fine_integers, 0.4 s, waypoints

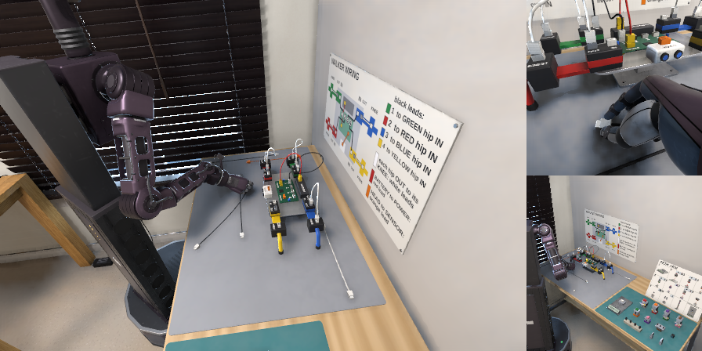R 319 -305 26, 67 5 -74, 7 -100 -1, 1, tips 12 29 104, 17 49 106, 5 37 53, -8 34 48, -18 34 44. Base. Camera -259 -829 646, 64 49 -60, 56 -82 -8
31875,-30460,2647,-28973,-911,-11271,110,1190,2949,10424,1691,4900,10607,535,3737,5343,-813,3426,4837,-1807,3423,4390,0,0,0

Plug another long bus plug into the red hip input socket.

33008,-28775,5466,-27756,-4656,-10121,0,1519,3920,10128,1509,3811,10191,532,3720,5346,-815,3467,4756,-1791,3460,4359,22,13,6
